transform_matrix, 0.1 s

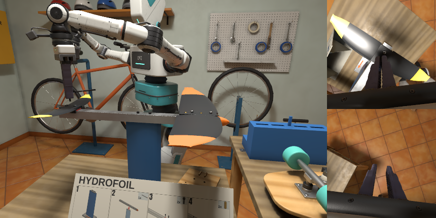R 458 -392 480, 33 -7 -94, -44 -90 -9, 24. L 592 262 442, 0 1 -100, -5 -100 -1, 4. Base. Camera 740 1013 588, -58 -77 -27, -80 60 1
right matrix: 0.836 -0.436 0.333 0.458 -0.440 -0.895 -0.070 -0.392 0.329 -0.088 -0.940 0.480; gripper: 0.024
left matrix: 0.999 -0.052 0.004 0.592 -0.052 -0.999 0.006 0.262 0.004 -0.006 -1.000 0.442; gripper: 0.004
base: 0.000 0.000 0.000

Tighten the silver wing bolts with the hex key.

right matrix: 0.836 -0.436 0.333 0.458 -0.440 -0.895 -0.069 -0.391 0.329 -0.088 -0.940 0.480
left matrix: 0.948 0.317 0.010 0.600 0.317 -0.948 0.006 0.256 0.012 -0.002 -1.000 0.439; gripper: 0.000
